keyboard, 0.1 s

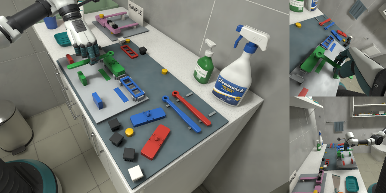R -177 379 553, 0 100 0, 61 0 -80, 12, tips 15 33 124, 24 59 125, 5 60 125, -10 43 56, -22 41 51. Base. Camera 485, 3 71 70, 100 -4 0

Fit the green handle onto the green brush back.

> d3 f2 w1 x12 B 1 0 0.0
